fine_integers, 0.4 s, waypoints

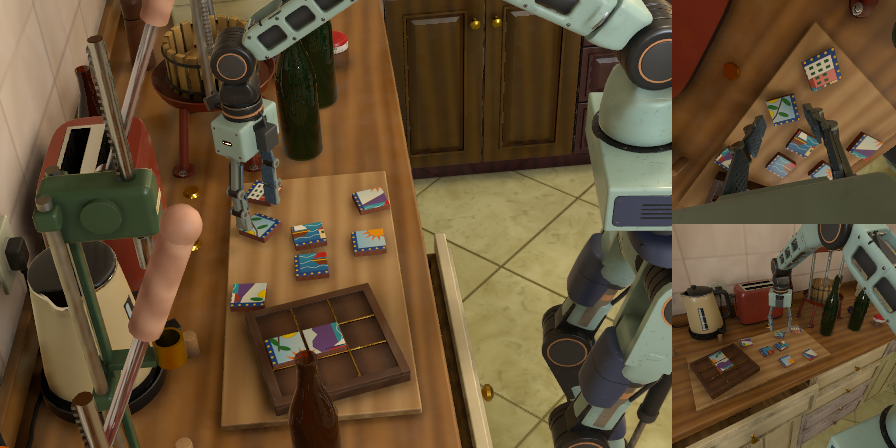R 643 60 66, 0 0 -100, -46 -89 0, 67. Base. Camera 324 1401 1100, 11 -78 -62, -99 -8 -7
64267,6018,6608,30491,-7469,-32,6651,0,0,0

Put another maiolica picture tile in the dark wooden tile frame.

64427,6067,4093,30494,-7463,-19,6653,5,3,1
